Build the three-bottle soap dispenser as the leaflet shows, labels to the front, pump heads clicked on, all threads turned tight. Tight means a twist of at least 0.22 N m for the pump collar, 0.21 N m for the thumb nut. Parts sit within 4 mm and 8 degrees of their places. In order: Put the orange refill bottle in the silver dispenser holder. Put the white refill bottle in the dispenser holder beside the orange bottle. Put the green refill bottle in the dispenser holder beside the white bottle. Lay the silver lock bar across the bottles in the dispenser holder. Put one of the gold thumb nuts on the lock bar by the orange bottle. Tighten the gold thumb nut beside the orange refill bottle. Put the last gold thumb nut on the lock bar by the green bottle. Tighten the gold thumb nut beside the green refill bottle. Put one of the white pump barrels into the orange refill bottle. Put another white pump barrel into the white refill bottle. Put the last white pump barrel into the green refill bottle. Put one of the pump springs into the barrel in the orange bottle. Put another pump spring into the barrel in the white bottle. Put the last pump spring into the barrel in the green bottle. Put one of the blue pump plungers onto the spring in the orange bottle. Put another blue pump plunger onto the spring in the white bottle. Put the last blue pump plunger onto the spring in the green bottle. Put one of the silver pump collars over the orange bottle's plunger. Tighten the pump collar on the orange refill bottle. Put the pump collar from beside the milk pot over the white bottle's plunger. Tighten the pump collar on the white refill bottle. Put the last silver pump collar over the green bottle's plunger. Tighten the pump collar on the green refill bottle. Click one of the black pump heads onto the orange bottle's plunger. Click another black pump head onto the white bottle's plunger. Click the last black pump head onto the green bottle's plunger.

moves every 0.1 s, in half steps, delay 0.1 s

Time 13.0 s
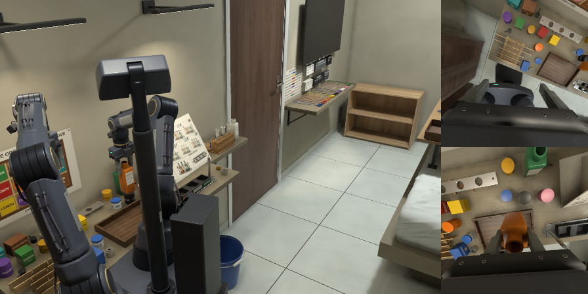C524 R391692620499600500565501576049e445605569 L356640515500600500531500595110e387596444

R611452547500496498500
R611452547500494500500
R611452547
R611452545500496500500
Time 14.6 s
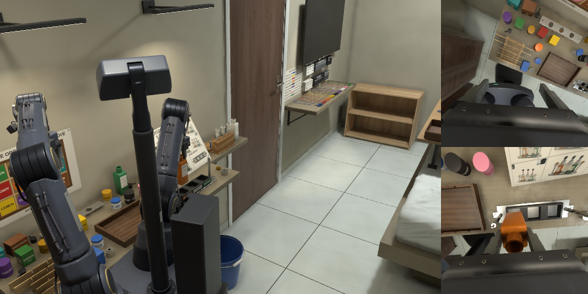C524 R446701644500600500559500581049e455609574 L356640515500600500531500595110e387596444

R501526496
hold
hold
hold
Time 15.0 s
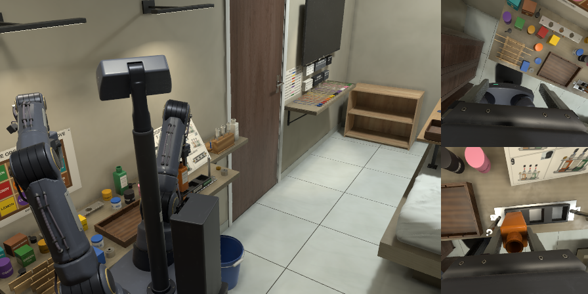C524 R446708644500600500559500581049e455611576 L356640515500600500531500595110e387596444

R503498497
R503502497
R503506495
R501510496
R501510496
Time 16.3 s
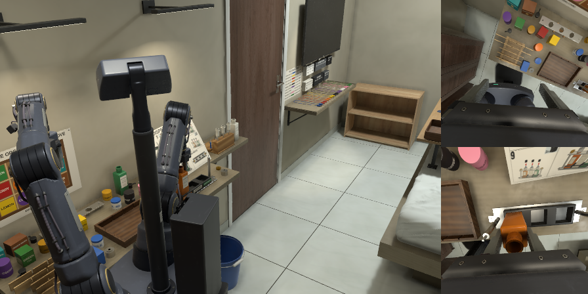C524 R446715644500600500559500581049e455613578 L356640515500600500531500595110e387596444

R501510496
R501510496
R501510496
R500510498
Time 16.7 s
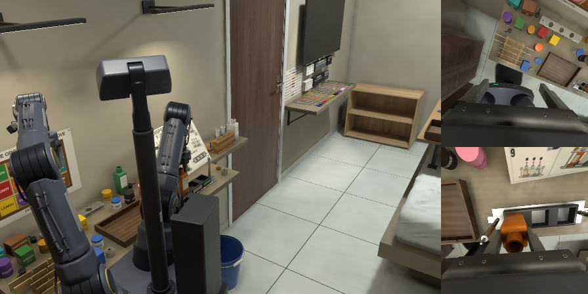C524 R446717644500600500559500581049e455614579 L356640515500600500531500595110e387596444

R500506498
hold
hold
R503498497500500500513
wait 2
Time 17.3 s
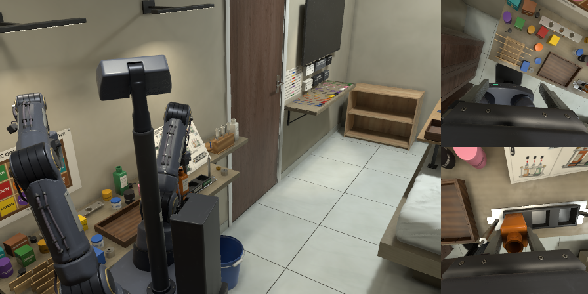C524 R446718644500600500559500581049e455615580 L356640515500600500531500595110e387596444

hold
R500498498
hold
R500494498
R500474498
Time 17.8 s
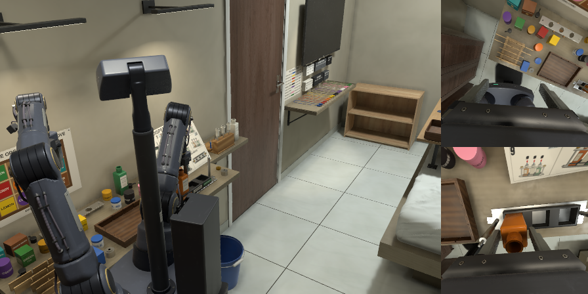C524 R446718644500600500559500581062e455615580 L356640515500600500531500595110e387596444

R500454498
R500442498
R501444496
R501448496
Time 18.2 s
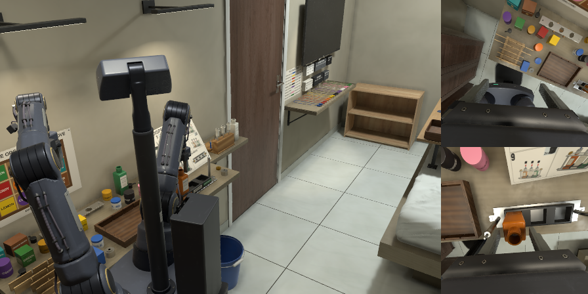C524 R446711644500600500559500581062e455612577 L356640515500600500531500595110e387596444

R501450496
R502450498
R502454498
R500472498
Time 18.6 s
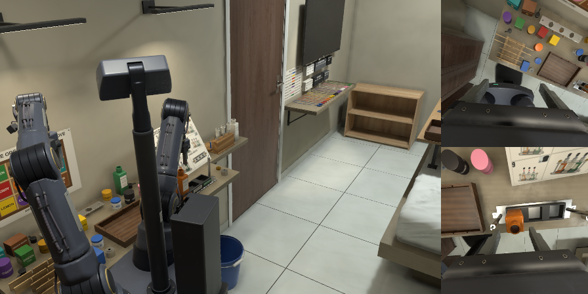C524 R446701644500600500559500581062e454609573 L356640515500600500531500595110e387596444

hold
hold
hold
R503498497 B499499500
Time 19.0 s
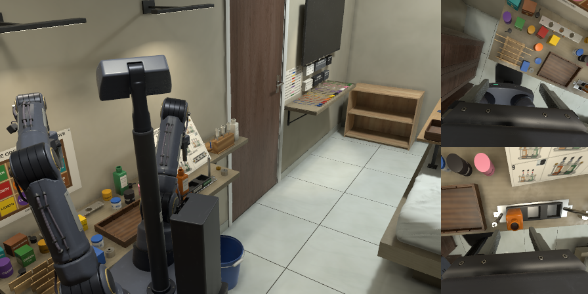C524 R446698644500600500559500581062e454608572 L356640515500600500531500595110e387596444

B494492500
B484481500
B474468501
B466460501
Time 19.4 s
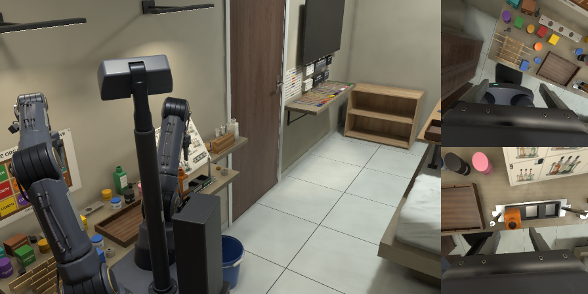C524 R449697646500600500559500581062e457608574 L358640516500600500531500595110e391596447

B464457501
B467461501
B473466501
B483479500
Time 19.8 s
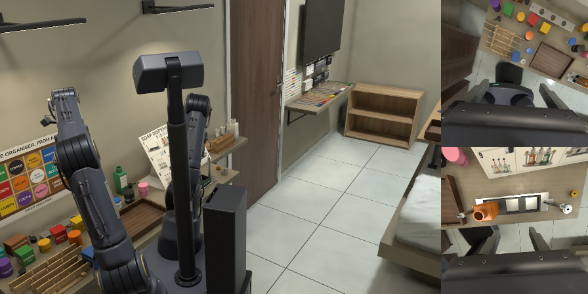C524 R468698658499600500559501581062e475608586 L378639529500600500531500595110e409596458

B492491500
B497495500
B498491500
B495484500
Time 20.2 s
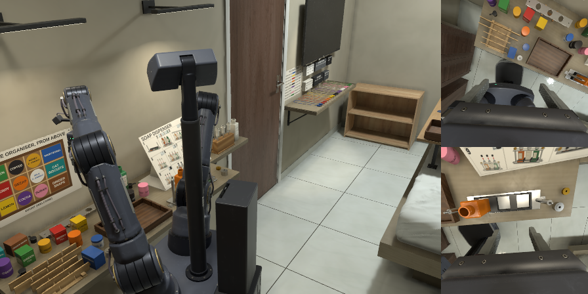C524 R473697661500600500559500581062e481608589 L384640532500600500531500595110e415596461

B493478501
B491472501
B489466501
B487460502
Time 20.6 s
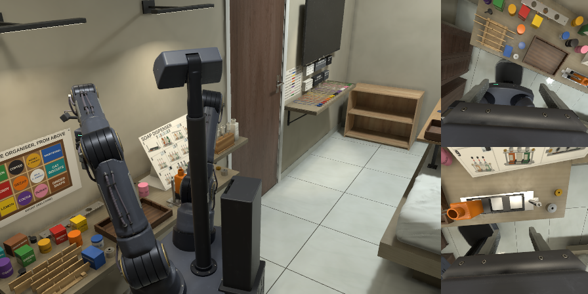C524 R478698669500600500559500581062e486608597 L389640539500600500531500595110e420596469

B485455502
B484450502
B482445502
B482442502
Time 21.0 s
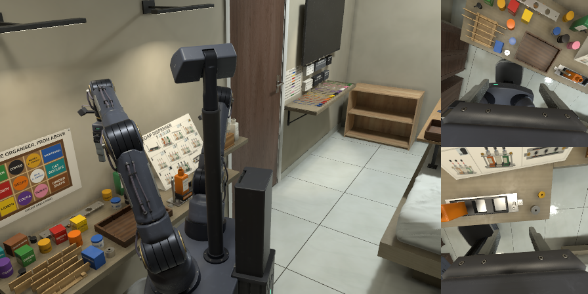C524 R488697684500600500558500581062e497608612 L399640554500600500530500595110e432596484

B480438502
B479433502
B478432502
B477428502
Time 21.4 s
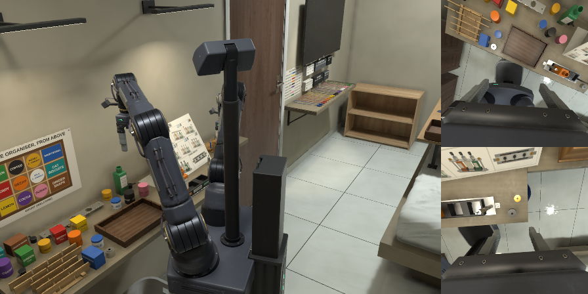C524 R503698706500600500558500582062e511608634 L414640575500600500530500596110e447596505

B476427502
B476427503
B476427503
B476426503
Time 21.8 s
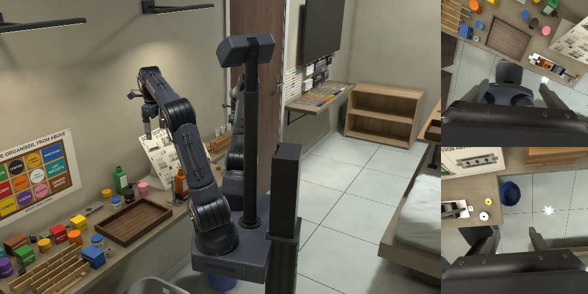C524 R520698731500600500557500582062e529608660 L432640601500600500529500596110e465596531

B477426502
B477427502
B477428502
B477430503
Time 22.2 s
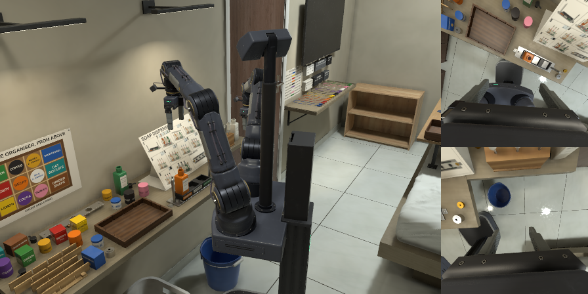C524 R536698757500600500557500582062e546608686 L450640626500600500528500596110e483596556

B478433502
B480437502
B481441502
B482443502
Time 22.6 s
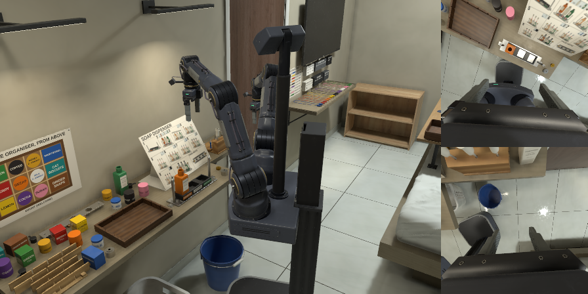C524 R552698781500600500556501583062e562608709 L466640649500600500528500596110e500596580

B483448502
B485454502
B487459502
B489465501
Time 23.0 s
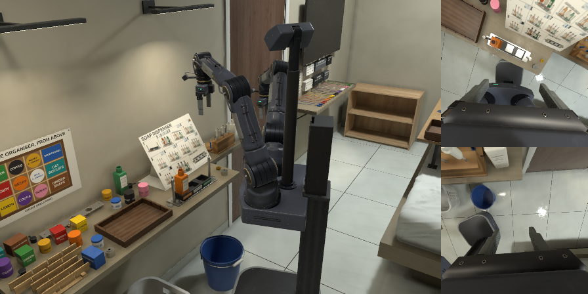C524 R563698800500600500556500583062e574608728 L478640668500600500527500596110e513596598

B490470501
B492476501
B494482500
B496488500
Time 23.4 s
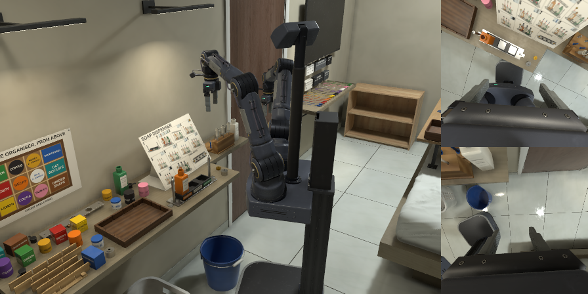C524 R570698811500600500555500583062e581608739 L486640678500600500527500596110e520596609

hold
hold
hold
R485500501500500500510 L497506485500496500460
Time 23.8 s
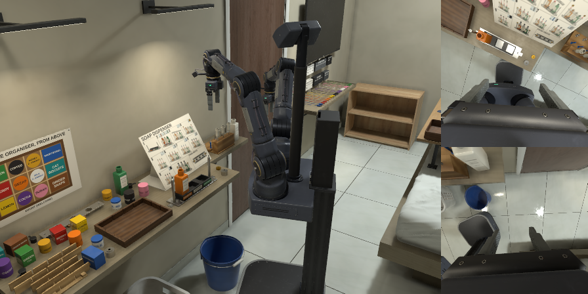C524 R572698814500600500555500583062e583608742 L487640681500600500527500596110e522596612

R466504505 L492514470500490500460
R431508506500498500500 L481528438500480500460
R407510506 L472538412500474500500
R388510508 L466548394500468500500
